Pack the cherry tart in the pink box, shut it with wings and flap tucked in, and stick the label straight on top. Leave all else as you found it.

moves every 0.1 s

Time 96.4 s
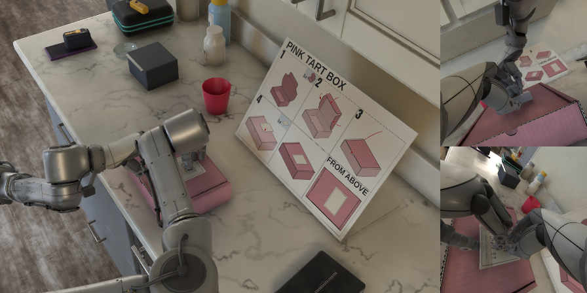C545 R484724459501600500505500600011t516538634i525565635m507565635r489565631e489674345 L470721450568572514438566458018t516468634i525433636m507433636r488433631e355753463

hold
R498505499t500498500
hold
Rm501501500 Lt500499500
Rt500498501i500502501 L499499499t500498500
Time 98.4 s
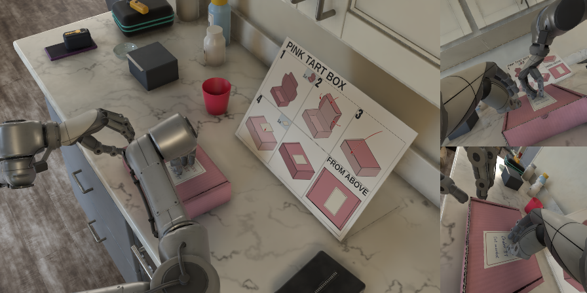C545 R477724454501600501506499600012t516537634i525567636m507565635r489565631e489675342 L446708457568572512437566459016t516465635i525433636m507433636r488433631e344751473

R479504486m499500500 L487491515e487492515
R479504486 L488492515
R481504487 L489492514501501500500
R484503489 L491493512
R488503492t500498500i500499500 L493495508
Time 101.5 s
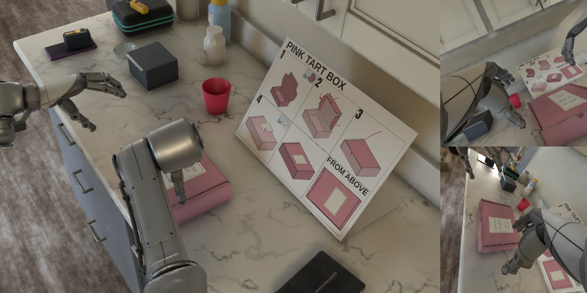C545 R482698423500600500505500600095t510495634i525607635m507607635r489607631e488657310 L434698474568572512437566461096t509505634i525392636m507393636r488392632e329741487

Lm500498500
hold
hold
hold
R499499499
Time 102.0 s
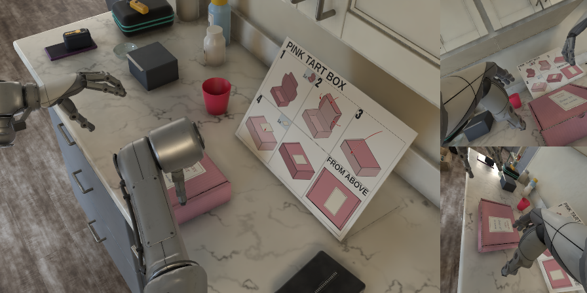C545 R483698423500600500505500600098t509494634i525608635m507609635r489609631e488657310 L434698474568572512437567461099t509507633i525392636m507391635r488391632e329741487

hold
hold
hold
hold
hold
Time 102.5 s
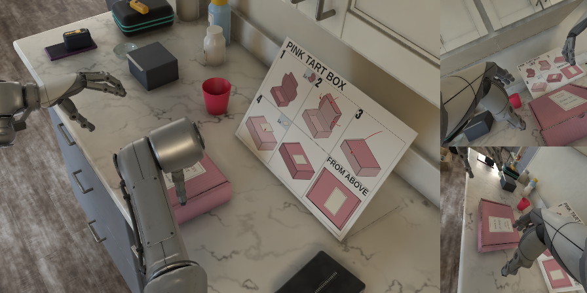C545 R483698423500600500505500600098t509494634i525608635m507609635r489609631e488657310 L434698474568572512437567461099t509507633i525392636m507391636r488391632e329741487

done
